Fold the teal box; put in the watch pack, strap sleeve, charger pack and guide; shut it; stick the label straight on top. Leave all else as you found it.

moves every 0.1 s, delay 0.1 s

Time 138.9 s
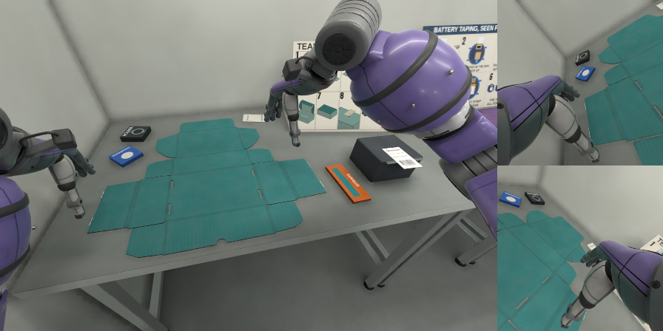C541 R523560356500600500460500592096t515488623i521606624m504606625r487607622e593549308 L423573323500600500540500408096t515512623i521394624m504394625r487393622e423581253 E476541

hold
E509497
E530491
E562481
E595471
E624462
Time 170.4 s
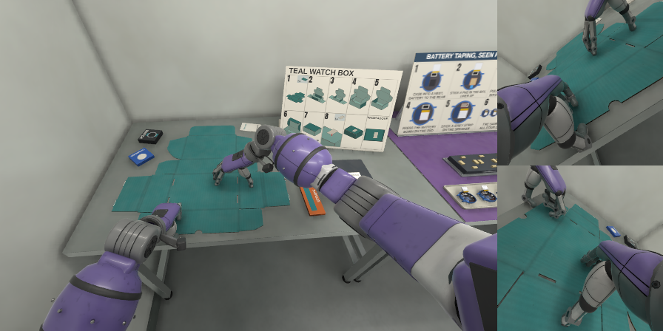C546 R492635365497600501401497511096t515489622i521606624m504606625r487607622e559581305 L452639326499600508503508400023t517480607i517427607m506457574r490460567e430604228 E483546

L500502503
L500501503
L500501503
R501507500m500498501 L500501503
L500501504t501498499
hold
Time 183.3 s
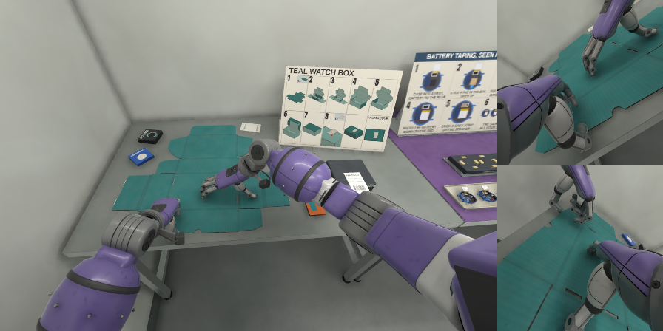C546 R488639352499600501400499502096t515463606i521630607m504630608r487631604e561586299 L452636328499600508503508400021t517479606i517427608m506456574r490460566e430603229 E483546

hold
R502504497499499499500t501501501
hold
hold
R504500499499504498500t500501501 L495497505t500503500i500497499
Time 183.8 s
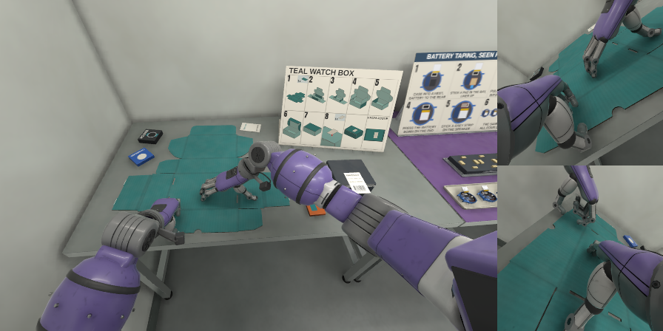C546 R488640350499600500400499501096t516464606i521630607m504630608r487631604e562586299 L452636328499600508503508400021t517479606i517427608m506456574r490460566e430603229 E483546

R506497500499508498500 L490495511499500500500t499509505i499491504
R507493502500510498500 L488494513498500500500t498513512i498486513
R505490502500510499500t499500500m499498501 L488495512t499514516i499483517
R505489502500510499500t499499499m498503498 L487495511499500500500t500517513i500486512
R506491502499511499500 L487496510499500500500t501518506i501488505
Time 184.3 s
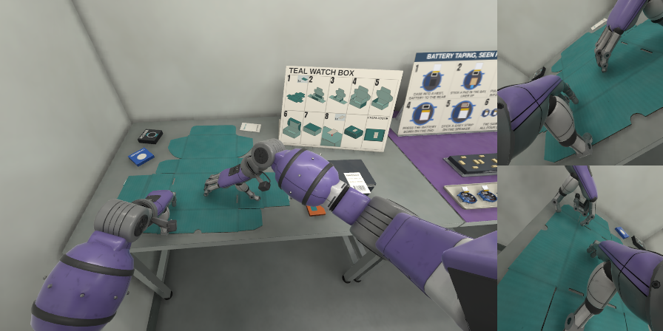C546 R491636351501600500402501518096t515464607i521630607m505627610r487631604e567586297 L446633334499600506503506400049t515496622i515407624m506456574r490460566e427601236 E483546

R509494503499511499500 L489495511499500500500t502515501i501491500
R511498504500512499500 L489496511498500500500t500509500i500490499
R512500505500512499500 L488495511t499505499
R512500505500512500500 L488495511499500499500
R513499505500512500500 L487495511499500499500
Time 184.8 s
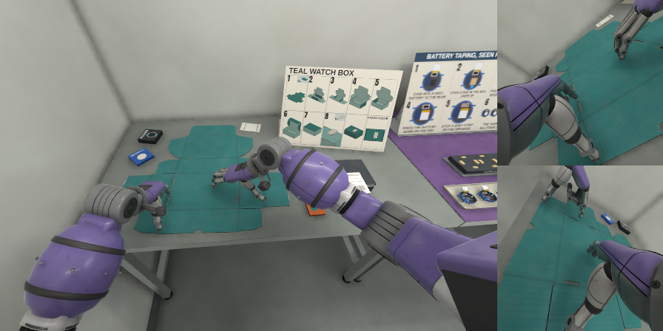C546 R496634353502600499407502537096t515463606i521630607m504630608r487631604e570587295 L440631339499600503502503400070t516511623i515395624m506456574r490460566e425598241 E483546

R513500504500512499500 L488495511499500500500
R512499505500512499500 L488495511498500500500
R512499504499512500500 L488495511
R512500504499512500500 L488495511499500500500
R512500505500512499500 L488496511
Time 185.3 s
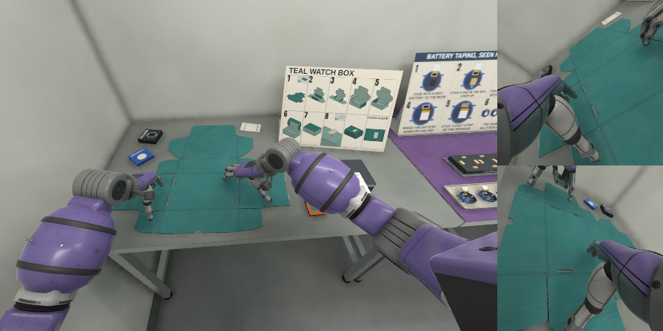C546 R504633355502600497420503560096t515463606i521630607m504630608r487631604e575588291 L433627346500600501502501400072t515512623i515394623m506456574r490460566e422594249 E483546

R511499505500512499500 L489498511499500500500
R512499505500512499500 L489499512
R512499505500512499500 L489501512499500500500
R511500504500512499500 L488502511
R511500504500512499500 L488502511499500500500
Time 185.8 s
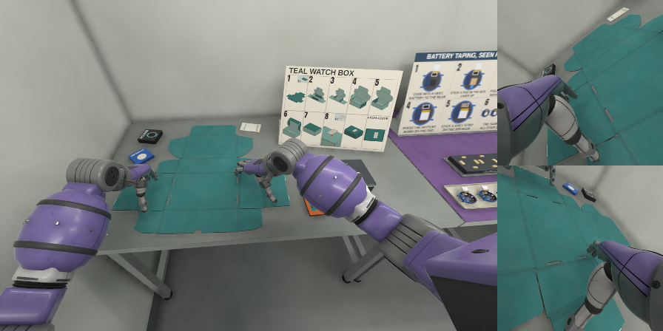C546 R510633357503600496435505576096t515463606i521630607m504630608r487631604e577589288 L427627352500600499502499400072t515512623i515394623m506456574r490460566e422590255 E483546

R512500504500512500500 L487502511
R512500505500512500500 L488501511
R512499505500512499500 L488501511
R511499504500512499500 L488501511499500500500
R511499504499512499500 L488501511
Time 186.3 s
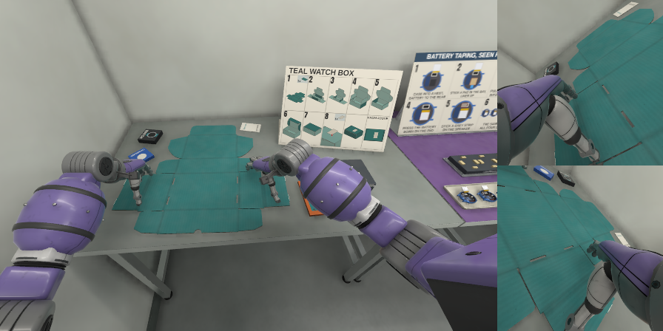C546 R517633360503600496455505589096t515463606i521630607m504630608r487631604e578591286 L420628358500600497502497400072t515512623i515394623m506456574r490460566e421585261 E483546

R512499505499511499500 L488501512
R513499505500512499500 L488502512499500501500
R512499504500512499500 L488501512
R511500504500511500500 L489501511
R507505503500510500500 L488501511500500500500
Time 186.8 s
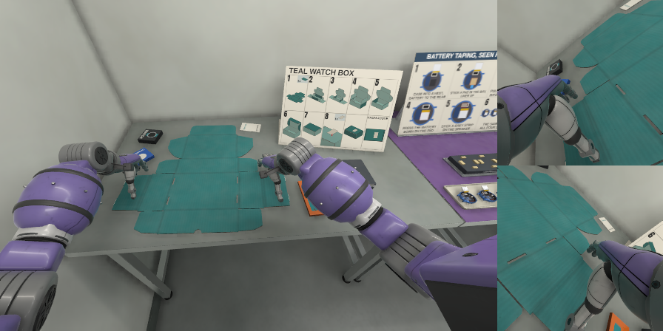C546 R523632362502600494475506597096t515463606i521630607m504630608r487631604e577592285 L414629364500600496502496400072t515512623i515394623m506456574r490460566e422579269 E483546

R502511501500509499500 L489503511499500500500
R500513500500509499500 L493508507
R499512500500508500500 L497514502
R500507500 L499511500
R500502500
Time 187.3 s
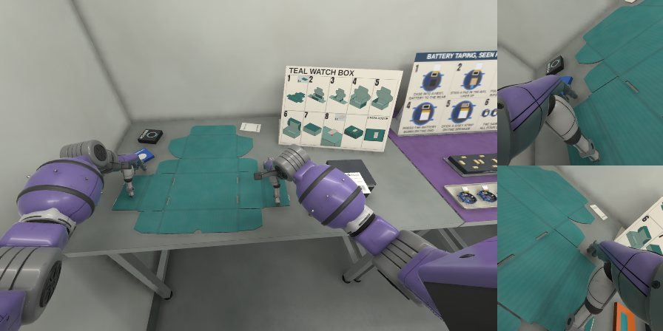C546 R524637362502600494489506599096t515463606i521630607m504630608r487631604e574594283 L411633367500600494502494400072t515512623i515394623m506456574r490460566e424575274 E483546

hold
hold
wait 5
L500501500
R500501500
L501501500
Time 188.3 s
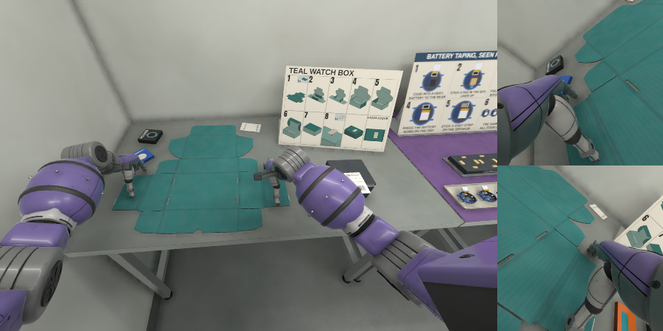C546 R524637362502600494489506599096t515463606i521630607m504630608r487631604e574594283 L411633367500600495502495400072t515512623i515394623m506456574r490460566e424575274 E483546

R500501500
R500502500 L500502500
hold
L500501500
R500501500 L500501500
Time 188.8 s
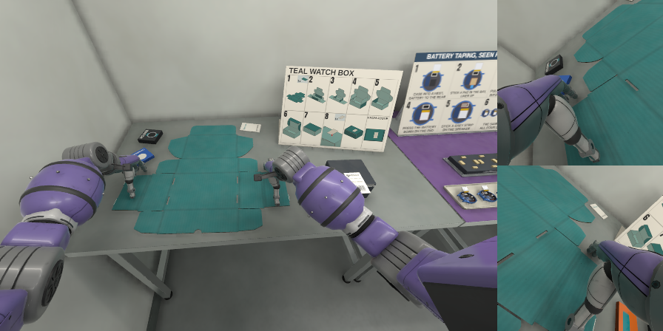C546 R524638362502600494489506599096t515463606i521630607m504630608r487631604e574594283 L411634367500600495502495400072t515512623i515394623m506456574r490460566e424575274 E483546

hold
R500502500 L500501500
L500501500
R500502499 L500502500
Rm500501500
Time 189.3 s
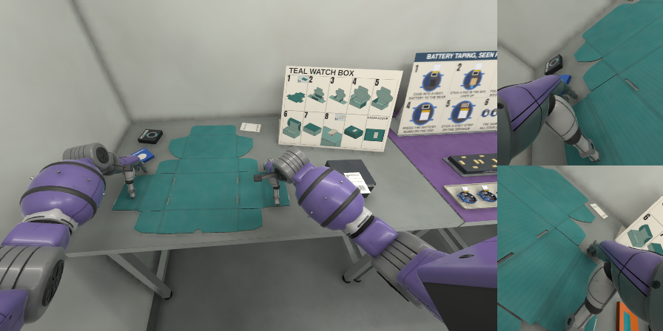C546 R524639362502600494489506599096t515463606i521630607m504630608r487631604e574594283 L411635367500600495502495400072t515512623i515394623m506456574r490460566e424575274 E483546

R500501500
hold
hold
hold
hold
Rm500499501
hold
hold
hold
hold
hold
hold
hold
hold
Rm500498501
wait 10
L500501500
hold
L500501500
